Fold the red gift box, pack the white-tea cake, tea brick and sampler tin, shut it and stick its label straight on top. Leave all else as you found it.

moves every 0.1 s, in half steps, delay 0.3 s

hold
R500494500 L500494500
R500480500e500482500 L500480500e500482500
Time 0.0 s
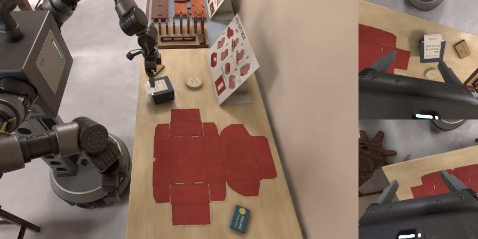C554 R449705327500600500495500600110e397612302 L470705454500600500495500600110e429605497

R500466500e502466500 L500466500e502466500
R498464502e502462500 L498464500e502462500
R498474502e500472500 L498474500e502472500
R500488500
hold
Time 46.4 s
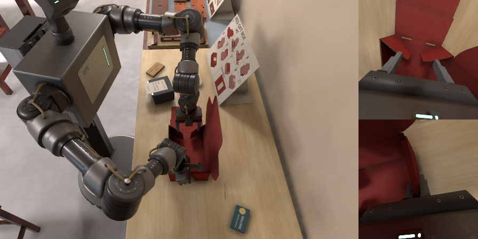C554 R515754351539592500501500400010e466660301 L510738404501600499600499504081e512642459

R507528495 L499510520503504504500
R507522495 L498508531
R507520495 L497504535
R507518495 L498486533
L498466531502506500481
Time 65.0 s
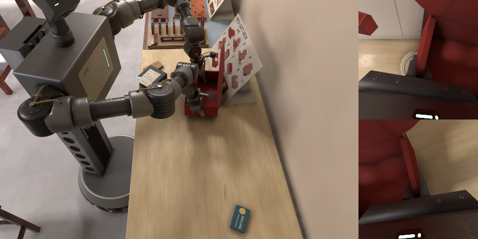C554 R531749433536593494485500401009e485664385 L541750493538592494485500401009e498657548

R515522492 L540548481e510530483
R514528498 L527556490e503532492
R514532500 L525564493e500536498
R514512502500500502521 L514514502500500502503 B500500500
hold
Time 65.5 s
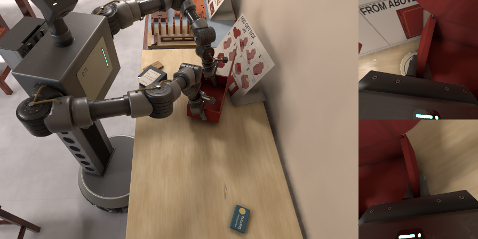C554 R532751429535593490470501405009e485666386 L551750487536593490470501405010e502657541

hold
hold
hold
L508514499496500497497
R504506499498500500477 L508514499497500496495
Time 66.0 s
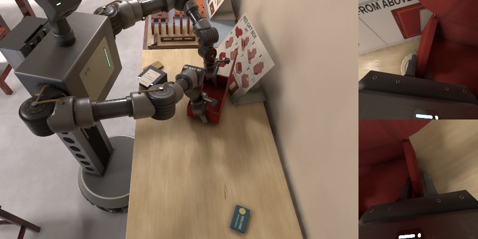C554 R534752429533594491470502405030e485666385 L552750487532594492470502405013e503656540

R504504499 L506514501497500494500
R504504499 L506512501
hold
L506512499497500496497
R504506499498500498500
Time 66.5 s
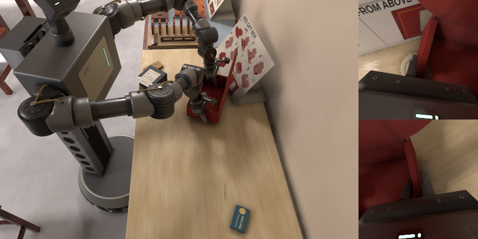C554 R534752429533594491470501405011e485665386 L552750487533594491469502405009e503656541

R504504499
R504498499 L506504499
R502490500 L504496499
R502484500 L504490499
R502484500 L504484499
hold
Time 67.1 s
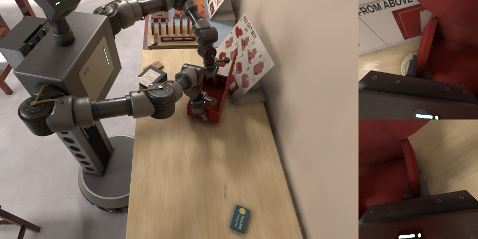C554 R534751429533594490470501405009e485665386 L552750487533594491470502405009e503656541

R498496498
hold
hold
hold
hold
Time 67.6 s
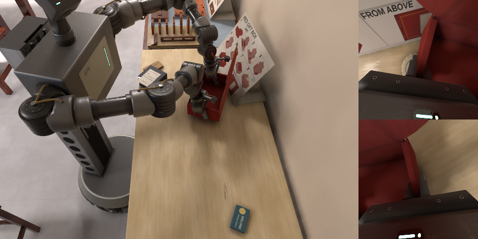C554 R534748429534593490469501405009e485663386 L553748487534593490469501405009e502655542

R496500501
R494498501
hold
hold
hold
hold
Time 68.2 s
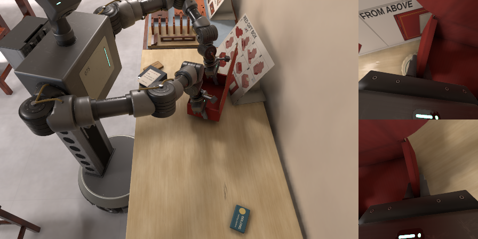C554 R534748429534593489469501405009e485663386 L553748487534593490469501405009e502655542

R498498500 L502498500
R498498500500498500521 L502498500500498498521
hold
L500498500
L498500500500498500500
R500500500 L500500500
hold
